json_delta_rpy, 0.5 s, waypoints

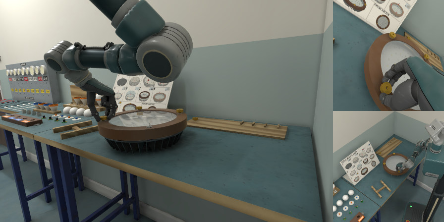R 332 -126 102, 1 0 -100, 84 -54 0, 19, tips 15 30 124, 24 63 126, 6 64 126, -10 43 56, -22 42 51. Base. Camera -259 -481 249, 96 21 -21, 21 -98 -5

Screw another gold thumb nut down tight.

{"arm": {"position": {"x": -0.3, "y": -1.1, "z": -0.6}, "rotation": {"roll": 0.3, "pitch": 0.2, "yaw": 58.1}, "grip": 0.32, "thumb": {"thumb_x": 0.1, "thumb_y": -6.8, "thumb_z": 0.1}, "index": {"index_x": 0.2, "index_y": 8.7, "index_z": 0.2}, "middle": {"middle_x": 0.0, "middle_y": 6.7, "middle_z": 0.1}, "ring": {"ring_x": 0.0, "ring_y": -2.0, "ring_z": 4.0}, "little": {"little_x": 0.0, "little_y": -1.0, "little_z": 3.0}}, "base": {"forward": 0.2, "left": 0.0, "turn_left": 0.0}}
